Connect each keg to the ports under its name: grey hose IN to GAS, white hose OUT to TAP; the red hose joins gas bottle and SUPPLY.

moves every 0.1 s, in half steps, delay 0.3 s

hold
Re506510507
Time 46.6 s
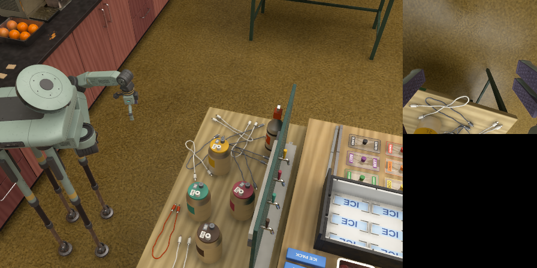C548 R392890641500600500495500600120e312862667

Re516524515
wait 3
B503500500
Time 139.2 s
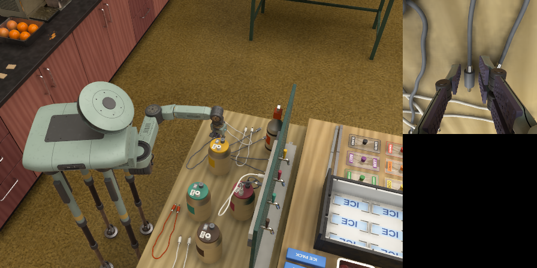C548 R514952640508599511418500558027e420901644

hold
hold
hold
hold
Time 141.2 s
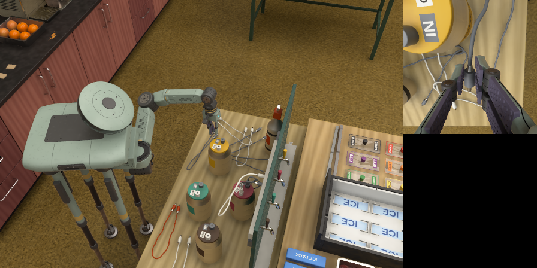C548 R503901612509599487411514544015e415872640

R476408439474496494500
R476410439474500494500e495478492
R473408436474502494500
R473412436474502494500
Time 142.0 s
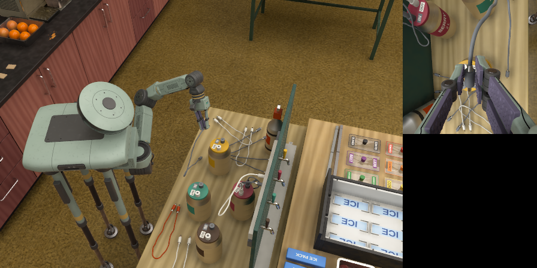C548 R492861584518587453413536533015e414864637

R466436416478510500500
R464452409478510502500
R461468401480512503500
R459488401481512506500e515500499
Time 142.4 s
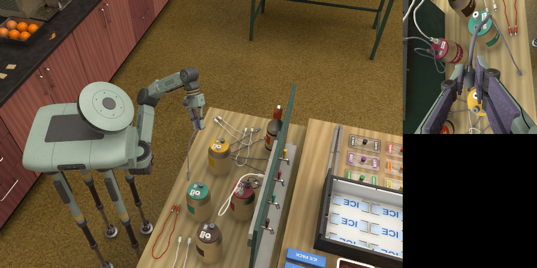C548 R485845567515578439415542533015e418860635

R458500396480510507500e513502501
R458510396481510510500e517506500
R459520399483510511500e522508500
R459526399482508513500e522506498
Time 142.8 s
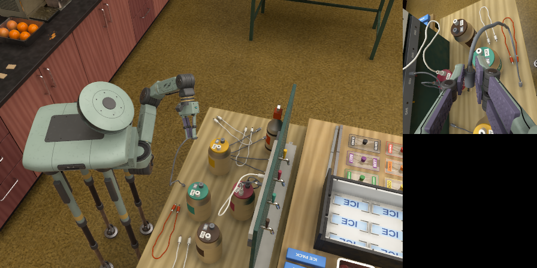C548 R476841545507569428416543533015e422859634

R458528398484506515500e525502497
R461530401485504516500e526498495
R461534401485502516500e527494491
R464536403485500518500e528492489
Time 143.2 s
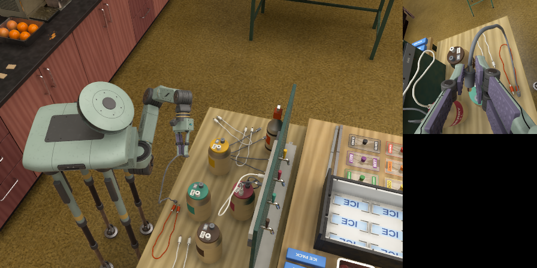C548 R467846523496560420414539534015e427859634

R465536401484498520500e536490484
R468538400486496520500e555494480
R472540399486494520500
R484544402483492521500e556484466
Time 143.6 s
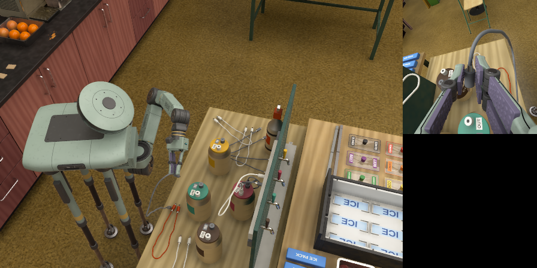C548 R459853501488550414410531530015e433856630

R500552404483490521500e561482459
R533556420484488520500
R563560441484486520500
R591556468484484520500
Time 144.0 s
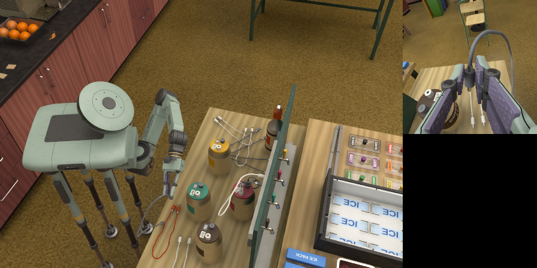C548 R455862479485539409404519523015e447853623

R605550489485484518500
R608548496486484514500
R606548498488484510500
R600544497489486506500
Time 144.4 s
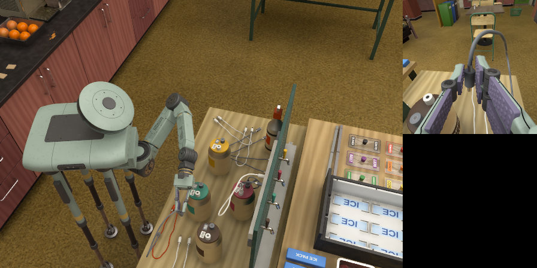C548 R473874471490525404401506512015e461861619

R586536499492490505500
R565528499495494502500
R541518499497496501500
R520508499498498499500
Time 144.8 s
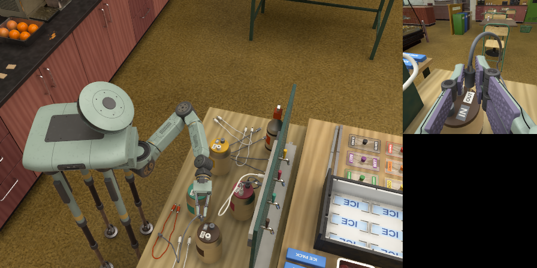C548 R494883470497516401400500503015e470876617

hold
hold
hold
hold
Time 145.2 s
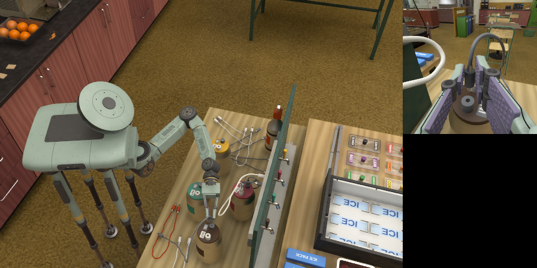C548 R499885470498515401400500502015e473880617

hold
hold
hold
hold
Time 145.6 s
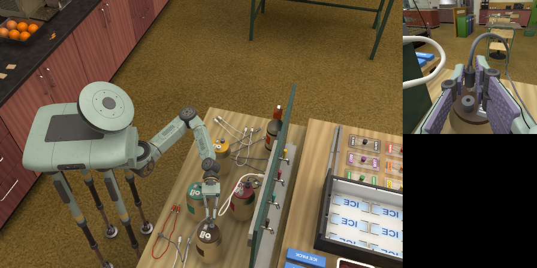C548 R499885470498515401400500502015e473880617

hold
hold
R501504503
R503510503
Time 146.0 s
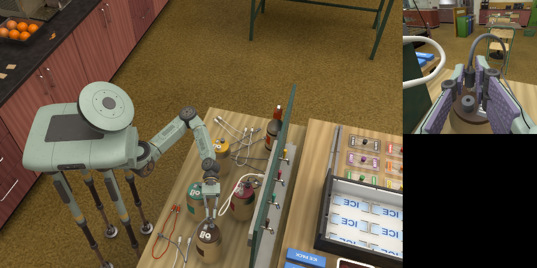C548 R499885470498515401400500502015e473880617

R503518503
R503522503
R501522503
R500518500
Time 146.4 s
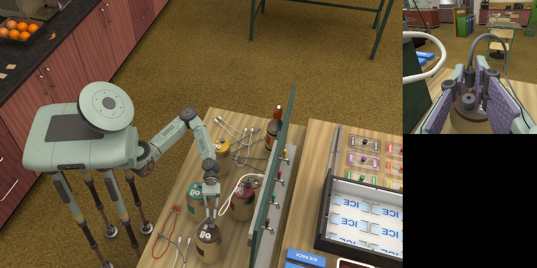C548 R500887471498515401400500502015e473882617

R500512500
R500510500
hold
hold
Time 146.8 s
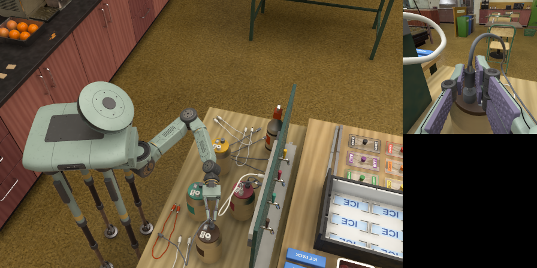C548 R500891471498515401400500502015e473885617

hold
hold
R500508500502500501500
R501512498504500501500
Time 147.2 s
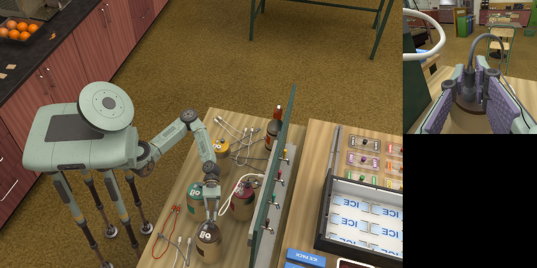C548 R500892471498514401400500502015e473886618

R501518498506500500500
R501522498508500501500
R501526498508500501500
R501532496508500501500
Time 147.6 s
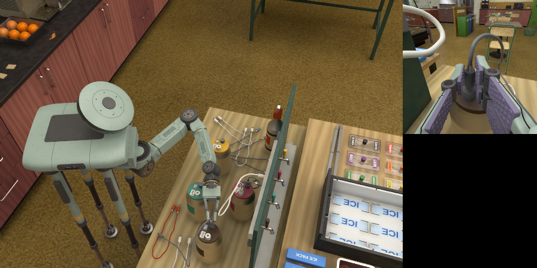C548 R500893471499515401400500502015e473885617

R500536496511500500500
R500536496
R500540494512502502500
R500542494514502503500
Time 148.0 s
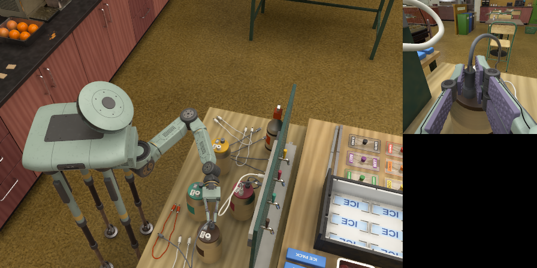C548 R500894471499517401400501501016e473884617

hold
hold
hold
hold
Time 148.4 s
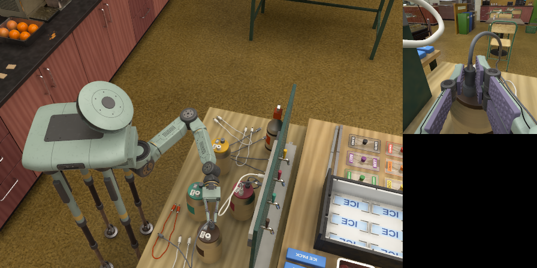C548 R500895471499517402400500501016e473884617

R499514497502502501500
R499496502496502500500
R499492502497502501500
R500490500
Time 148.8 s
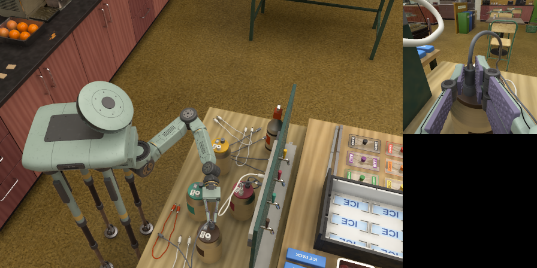C548 R500895471499516401400500501015e473886617

hold
hold
hold
R499494502496500499518
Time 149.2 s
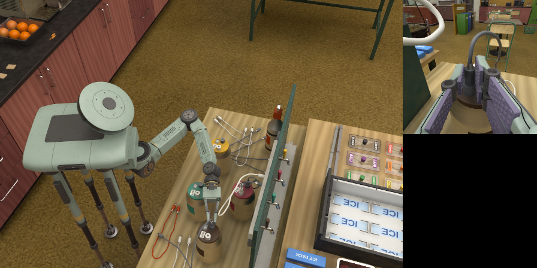C548 R500895471498517401400500502015e473886617

R499496502498500499500
R499498502
R499498504
R500496511
R499492519
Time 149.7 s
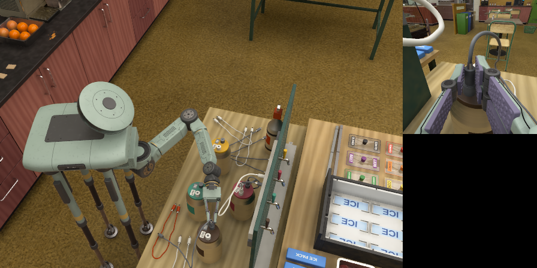C548 R500895471498517402400500502015e473885617

R499496525
R500496528e478498519
R499496525e478494517
R500496517e487502512
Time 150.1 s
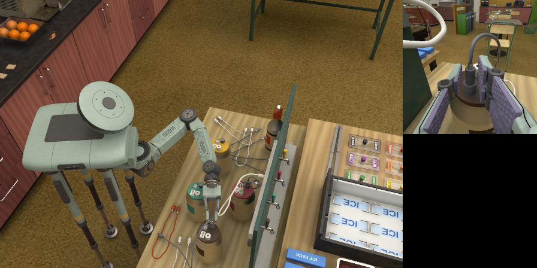C548 R500894474498516401400500502031e471887620

R501498509e493504508
Re499504502
hold
hold
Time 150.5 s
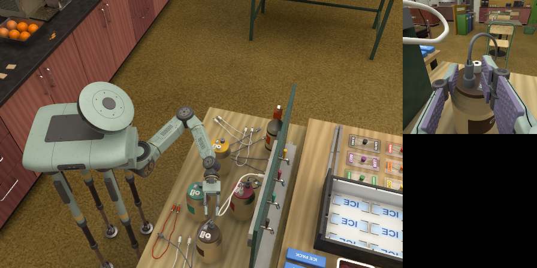C548 R500893478498516401400500502034e467886623

hold
hold
R497492518512496502500
R492486533525492503500
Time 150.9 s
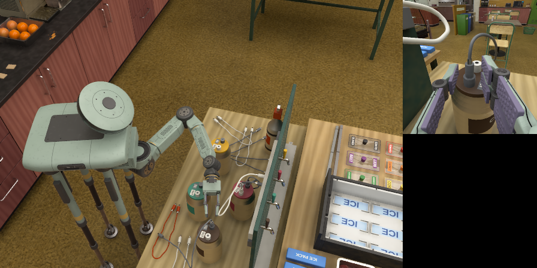C548 R500893479498516401400500502034e467886623

R478486530540494507500
R468492518551498511500e444346466
R456500503556502511500e462368447
R446510490557504507517e493408440
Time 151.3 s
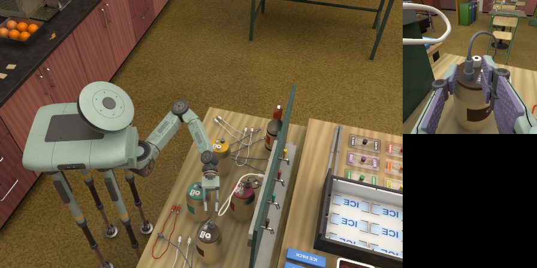C548 R498890484501533406400497498034e459867623

R437518480557506502500e530454439
R431524474556504498500e557482434
R427528468550498493500e571494426
R419532465545494487500e577496410
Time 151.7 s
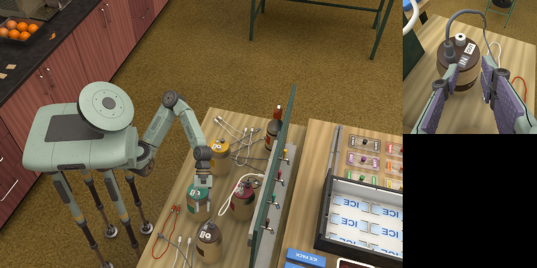C548 R486892482496569428400493498038e457846611

R411538464541490483500e576498392
R409542463535486481500e572498373
R411544464526480482500e562500361
R408548465519476484500e550502348
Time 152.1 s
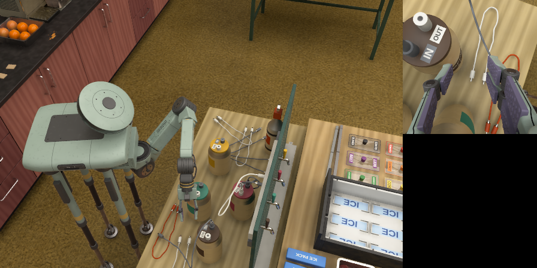C548 R469899475505590456400503494051e473845592

R407552469514474486500e533506341
R406554471509470488500e515508339
R410556472502468494500e505522346
R414558473496468500500e504540356
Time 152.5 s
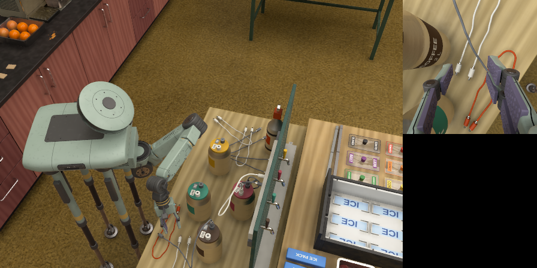C548 R449909467523594474404518479051e483846559

R419560478491466507500e508564368
R424560480487466512500e506584383
R436556482485470518500e510594412
R449548487484472520500e508576445
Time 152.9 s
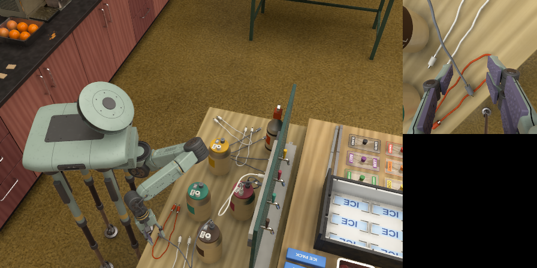C548 R431922462530593479412519456051e484854528

R469536490489478517500e506546474
R483526494495486513500
R493514497497492507500
hold
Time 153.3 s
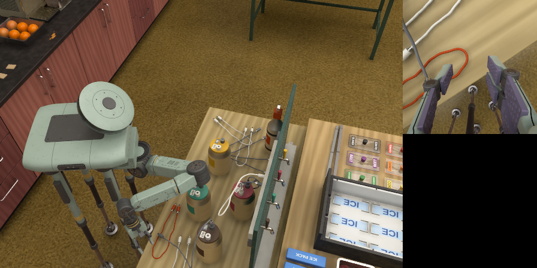C548 R420933458524594475422503437051e486869514

hold
hold
B501502500
B505509500
B512519500
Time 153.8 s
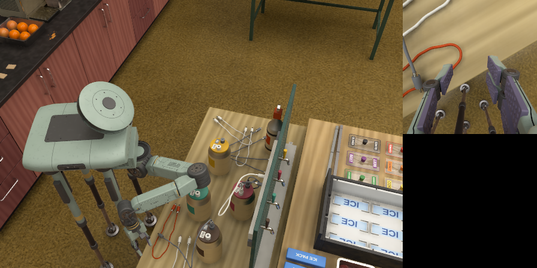C548 R419934458522594475425500434051e486871513

R502498501 B518527500
B522532500
B523534500
B521532500
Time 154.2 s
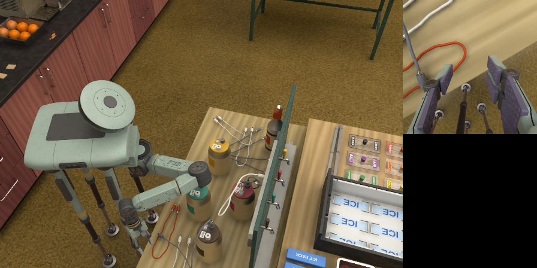C548 R422934463522594475425500434051e490870521

B518528500
B514521500
B508511500
hold
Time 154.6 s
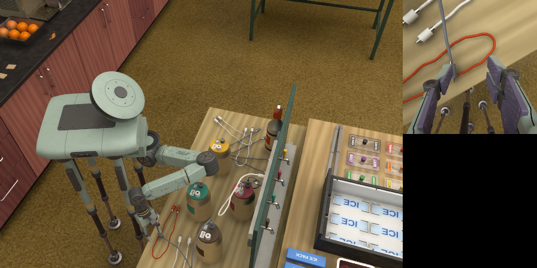C548 R431934478522594475425500434051e499871535

hold
hold
hold
hold
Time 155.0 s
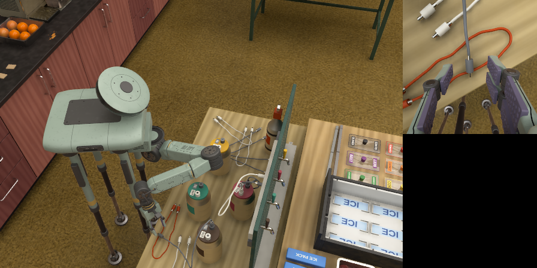C548 R434934483522594475425500434051e501871538

hold
R506514496510496508477
R514530490521492519500
R518550487522490521500
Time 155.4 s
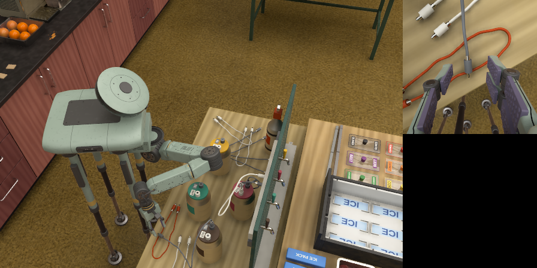C548 R434934482522594475425500434051e501871538

R518560487521492519500
R512552492513496511500
R504534495
R501520498
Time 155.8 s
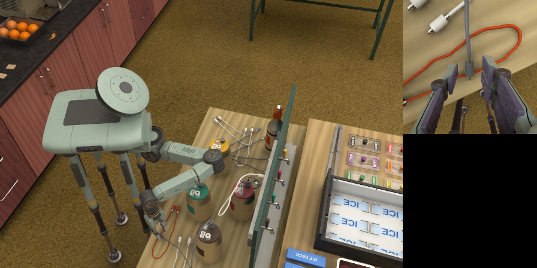C548 R437944480509599491429500430028e504880539

R500512500
hold
hold
R500500500500500500472
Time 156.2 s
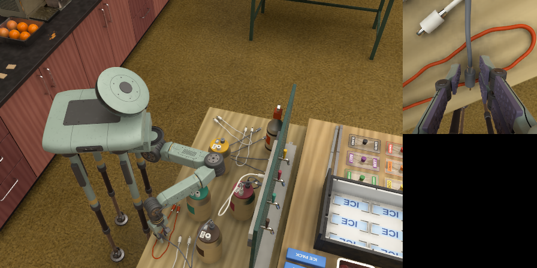C548 R438950479508599493429500429028e505883538

hold
hold
hold
hold
hold
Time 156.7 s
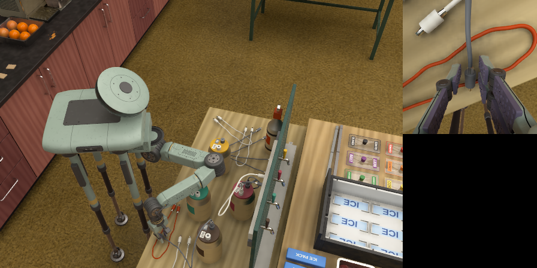C548 R438950479508599493429500429020e505883538

hold
hold
R500488500
R499474502
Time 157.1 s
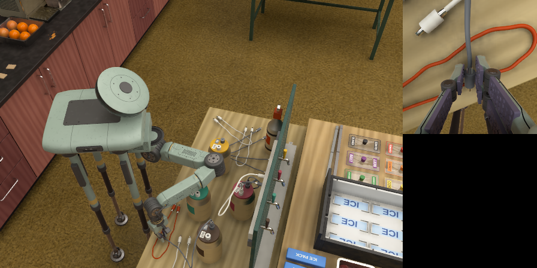C548 R438950479508599493429500429016e505883538

R497454501500504500500
R497440501503510499500
R496438499504528495500
R496438494504546489500e485476484
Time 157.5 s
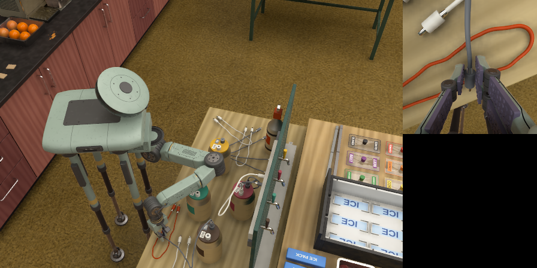C548 R438946480507599493429500430016e505881539

R499434491505552482500
R504428491503550480500
R509418488500550478500
R515414489498548478500
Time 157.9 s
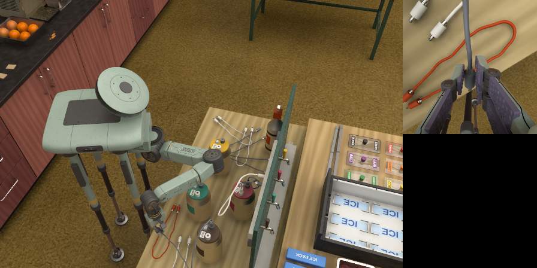C548 R437932479511599493414506450016e502874537

R521412484497546475500
R528414483496542477500e489464511
R534414483498540478500e494472515
R541412482500540478500
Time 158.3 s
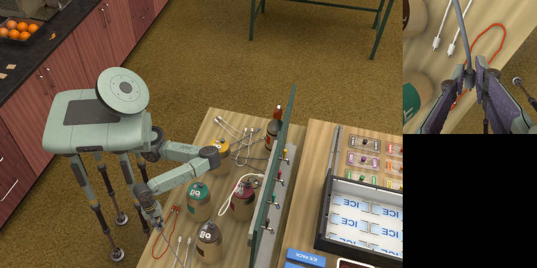C548 R439914477524596486404521485016e498863537

R547416477499536480500
R552420477498534482500
R559422475501532481500
R563426475503530482500
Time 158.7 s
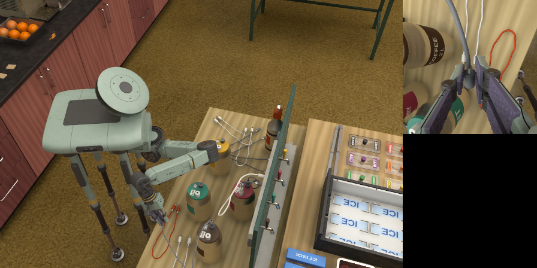C548 R447894473533591476408537513016e497858542

R568430474503528482500e504492519
R572434474503528482500
R577442472506526483500
R580446471508524484500
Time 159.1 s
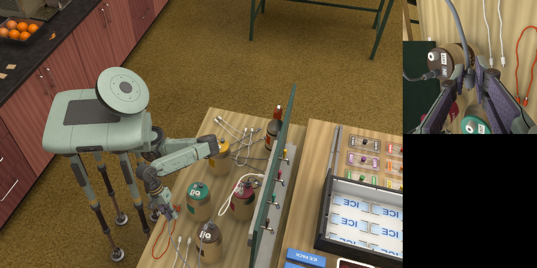C548 R460877467538587469419547535016e498855547

R584450470508524484500
R586456471508526484500
R585466473510526485500e501502503
R587474473512526485500
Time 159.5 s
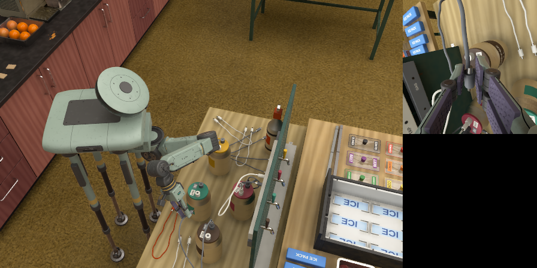C548 R477865461541585466433553552016e497852550

R587484473514528486500
R588490478516532487500
R582502482516536487500
R576514486517540489500
